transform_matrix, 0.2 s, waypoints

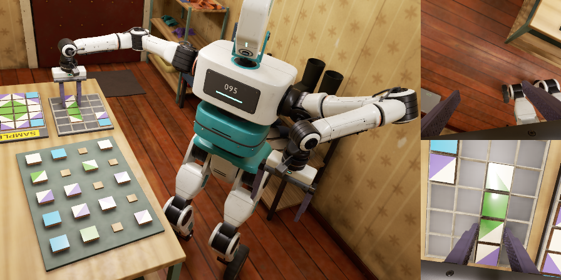R 200 -693 30, 0 1 -100, 83 -56 0, 54. L 374 303 216, 0 0 -100, 0 -100 0, 128. Base. Camera 1168 379 971, -74 -30 -60, -49 86 17
right matrix: 0.560 0.829 0.000 0.200 0.829 -0.560 0.005 -0.693 0.005 -0.003 -1.000 0.030; gripper: 0.054
left matrix: 1.000 0.001 0.001 0.374 0.001 -1.000 0.000 0.303 0.001 0.000 -1.000 0.216; gripper: 0.128
base: 0.000 0.000 0.000

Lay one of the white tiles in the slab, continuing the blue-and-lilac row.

right matrix: 0.560 0.829 0.001 0.202 0.829 -0.560 0.005 -0.688 0.005 -0.003 -1.000 0.044; gripper: 0.060
